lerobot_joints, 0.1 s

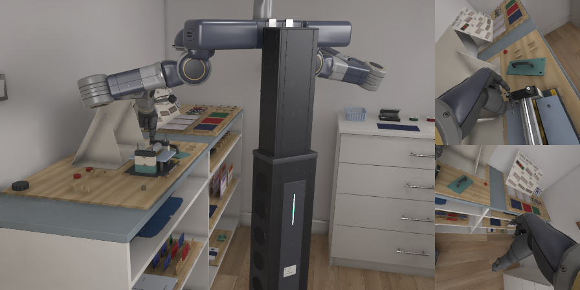R joints 91 80 -69 122 87 -76 9, 390 -299 278, -1 0 -100, 94 34 -1, 73, tips 17 -13 123, 15 106 124, 6 45 80, -10 41 71, -21 39 71. L joints 68 76 -103 108 57 -47 24, 476 210 115, 0 1 -100, -90 43 0, 12, tips 15 -28 124, 15 -66 126, 6 -44 72, -10 -41 65, -22 -40 58. Torso joints 658. Base. Camera -1162 776 569, 85 -45 -27, -46 -89 1
{"right_j1.pos": 91.2, "right_j2.pos": 80.3, "right_j3.pos": -69.1, "right_j4.pos": 121.5, "right_j5.pos": 87.3, "right_j6.pos": -76.5, "right_j7.pos": 8.5, "right_grip.pos": 76, "right_thumb_x.pos": 17.0, "right_thumb_y.pos": -13.1, "right_thumb_z.pos": 122.8, "right_index_x.pos": 15.3, "right_index_y.pos": 105.9, "right_index_z.pos": 123.6, "right_middle_x.pos": 6.0, "right_middle_y.pos": 44.6, "right_middle_z.pos": 79.7, "right_ring_x.pos": -10.2, "right_ring_y.pos": 40.5, "right_ring_z.pos": 71.4, "right_little_x.pos": -21.2, "right_little_y.pos": 39.0, "right_little_z.pos": 71.1, "left_j1.pos": 67.9, "left_j2.pos": 75.6, "left_j3.pos": -103.4, "left_j4.pos": 107.7, "left_j5.pos": 57.4, "left_j6.pos": -47.2, "left_j7.pos": 23.9, "left_grip.pos": 13, "left_thumb_x.pos": 15.2, "left_thumb_y.pos": -27.7, "left_thumb_z.pos": 124.4, "left_index_x.pos": 15.2, "left_index_y.pos": -66.1, "left_index_z.pos": 125.5, "left_middle_x.pos": 6.2, "left_middle_y.pos": -43.9, "left_middle_z.pos": 71.9, "left_ring_x.pos": -10.2, "left_ring_y.pos": -40.9, "left_ring_z.pos": 65.2, "left_little_x.pos": -21.8, "left_little_y.pos": -39.7, "left_little_z.pos": 57.8, "t1.pos": 658.1, "forward.pos": 0.0, "left.pos": 0.0, "turn_left.pos": 0.0}

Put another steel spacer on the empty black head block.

{"right_j1.pos": 91.2, "right_j2.pos": 80.3, "right_j3.pos": -69.1, "right_j4.pos": 121.5, "right_j5.pos": 87.3, "right_j6.pos": -76.5, "right_j7.pos": 8.5, "right_grip.pos": 75, "right_thumb_x.pos": 15.2, "right_thumb_y.pos": -12.3, "right_thumb_z.pos": 122.9, "right_index_x.pos": 15.2, "right_index_y.pos": 105.6, "right_index_z.pos": 124.0, "right_middle_x.pos": 6.0, "right_middle_y.pos": 43.6, "right_middle_z.pos": 74.7, "right_ring_x.pos": -9.8, "right_ring_y.pos": 40.2, "right_ring_z.pos": 67.7, "right_little_x.pos": -20.8, "right_little_y.pos": 38.2, "right_little_z.pos": 63.2, "left_j1.pos": 67.9, "left_j2.pos": 75.6, "left_j3.pos": -103.4, "left_j4.pos": 107.7, "left_j5.pos": 57.4, "left_j6.pos": -47.2, "left_j7.pos": 23.9, "left_grip.pos": 13, "left_thumb_x.pos": 15.3, "left_thumb_y.pos": -27.6, "left_thumb_z.pos": 124.4, "left_index_x.pos": 15.1, "left_index_y.pos": -65.7, "left_index_z.pos": 125.4, "left_middle_x.pos": 6.2, "left_middle_y.pos": -43.9, "left_middle_z.pos": 73.9, "left_ring_x.pos": -10.2, "left_ring_y.pos": -40.7, "left_ring_z.pos": 64.9, "left_little_x.pos": -20.9, "left_little_y.pos": -39.7, "left_little_z.pos": 58.8, "t1.pos": 658.2, "forward.pos": 0.0, "left.pos": 0.0, "turn_left.pos": 0.0}
